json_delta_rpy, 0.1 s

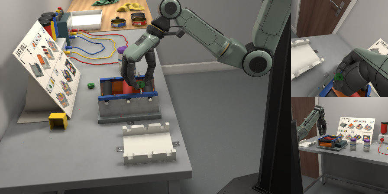R 445 -327 138, 1 1 -100, 93 -36 1, 20, tips 19 37 148, 27 77 150, 5 76 150, -16 70 146. Base. Camera 1210 492 646, -62 -65 -45, -70 71 -5

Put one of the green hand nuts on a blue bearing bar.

{"arm": {"position": {"x": -0.8, "y": 0.0, "z": -2.1}, "rotation": {"roll": -0.4, "pitch": -0.6, "yaw": 0.0}, "grip": 0.04}}
